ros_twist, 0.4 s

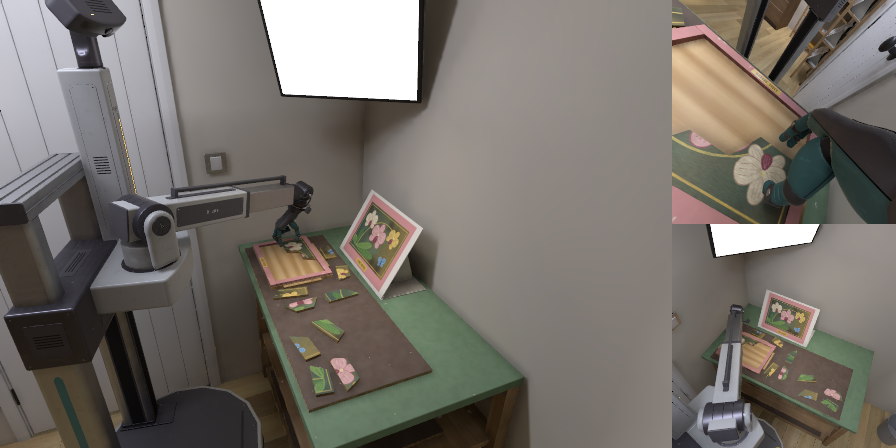R 481 446 63, 15 3 -99, -97 -17 -15, 60, tips 15 10 122, 23 85 123, 6 84 122, -9 32 78, -18 32 70. Base. Camera 378 -1110 868, 18 89 -42, 98 -20 0

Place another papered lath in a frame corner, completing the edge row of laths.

twist: {linear: {x: 0.043, y: -0.122, z: 0.025}, angular: {x: 0.05, y: 0.21, z: -0.77}}
gripper: {position: 0.060}
thumb: {thumb_x: 0.000, thumb_y: 0.000, thumb_z: 0.000}
index: {index_x: 0.000, index_y: 0.000, index_z: 0.000}
middle: {middle_x: 0.000, middle_y: 0.002, middle_z: 0.003}
ring: {ring_x: 0.000, ring_y: 0.000, ring_z: 0.000}
little: {little_x: 0.000, little_y: 0.000, little_z: 0.002}
cmd_vel: {linear: {x: 0.000, y: 0.000}, angular: {z: 0.000}}
